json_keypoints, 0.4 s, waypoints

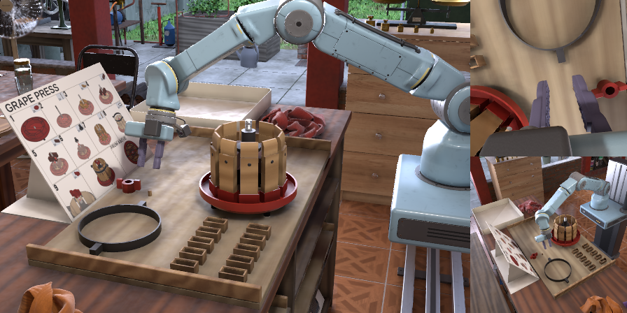R 702 214 121, 2 41 -91, 100 -5 0, 28. Base. Camera 167 1302 621, 28 -88 -37, -95 -30 0
{"arm": {"points": [699.9, 165.1, 230.6, 678.1, 215.7, 121.3, 726.1, 213.1, 121.1]}, "base": [0.0, 0.0, 0.000]}

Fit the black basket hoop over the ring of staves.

{"arm": {"points": [715.0, 174.4, 162.3, 691.5, 230.5, 56.2, 739.5, 230.5, 56.3]}}
